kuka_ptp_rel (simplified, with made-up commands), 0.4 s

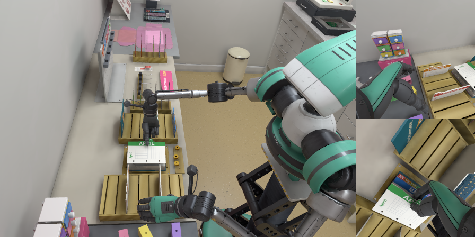R joints 49 41 -36 72 67 -95 109, 550 -271 52, 5 77 -63, -9 -63 -77, 0, tips 15 39 124, 24 52 125, 6 53 125, -10 43 56, -22 42 51. L joints 31 24 -14 107 44 -77 37, 547 114 171, 0 -56 -83, -100 0 -1, 96, tips 15 12 123, 21 -106 124, 4 -106 125, -13 -107 122, -28 -104 102. Torso joints 301. Base. Camera 640 632 1001, -18 -73 -65, -98 16 9

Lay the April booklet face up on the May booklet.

R: PTP_REL {A1 -0.19, A2 0.38, A3 0.20, A4 -0.23, A5 0.15, A6 0.10, A7 -0.58}
